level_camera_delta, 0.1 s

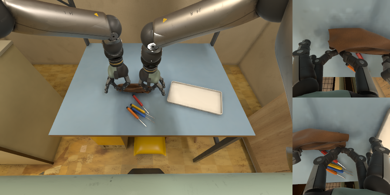R 12 523 420, -3 100 9, 100 4 -9, 0, tips 0 -9 146, 23 78 145, 0 5 146, -23 78 145. L -125 532 431, 3 99 -13, 100 -3 -2, 0, tips 0 3 144, 23 -83 143, 0 -13 145, -23 -78 145. Base. Camera 577, 0 82 57, 100 0 0

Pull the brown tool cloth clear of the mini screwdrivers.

R501497503500499500500t500529482i500500500m500462472r500501500 L500493504500501500500t500476485i500503501m500535479r500500500 B500500500
